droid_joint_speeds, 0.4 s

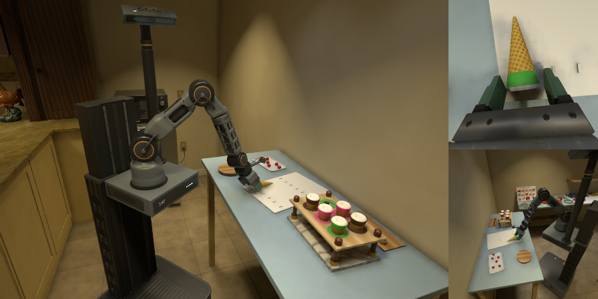R joints -43 42 117 135 16 -154, 395 359 897, 26 50 -82, 89 -45 0, 66. Torso joints 580. Base. Camera 862 -665 1522, -50 79 -37, 84 54 1

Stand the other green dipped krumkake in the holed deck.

[0.00, 0.03, -0.03, 0.02, 0.00, -0.01, 0.35, 0.000, 0.000, 0.000, 0.000]
